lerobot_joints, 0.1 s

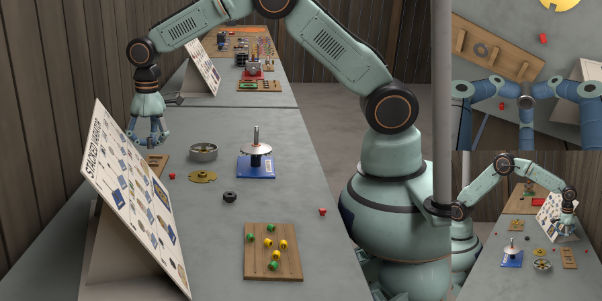R joints 6 32 76 1 61 -94, 564 -56 102, 1 0 -100, 4 100 0, 15, tips 0 -16 132, 13 7 132, -14 8 132. Torso joints 192. Base. Camera 306 1012 512, 5 -93 -37, -100 -5 0
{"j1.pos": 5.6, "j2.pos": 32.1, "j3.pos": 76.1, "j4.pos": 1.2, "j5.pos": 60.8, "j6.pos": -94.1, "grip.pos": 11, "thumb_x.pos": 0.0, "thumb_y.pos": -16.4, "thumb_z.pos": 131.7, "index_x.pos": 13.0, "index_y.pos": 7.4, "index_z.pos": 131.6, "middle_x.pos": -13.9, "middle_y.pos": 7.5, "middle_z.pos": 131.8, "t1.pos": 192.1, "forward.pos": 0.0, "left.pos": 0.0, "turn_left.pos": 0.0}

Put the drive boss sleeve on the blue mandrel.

{"j1.pos": 8.0, "j2.pos": 23.1, "j3.pos": 88.0, "j4.pos": 1.6, "j5.pos": 58.8, "j6.pos": -97.8, "grip.pos": 0, "thumb_x.pos": 0.0, "thumb_y.pos": -12.5, "thumb_z.pos": 129.2, "index_x.pos": 7.9, "index_y.pos": 4.4, "index_z.pos": 128.5, "middle_x.pos": -8.0, "middle_y.pos": 4.3, "middle_z.pos": 127.9, "t1.pos": 192.0, "forward.pos": 0.0, "left.pos": 0.0, "turn_left.pos": 0.0}
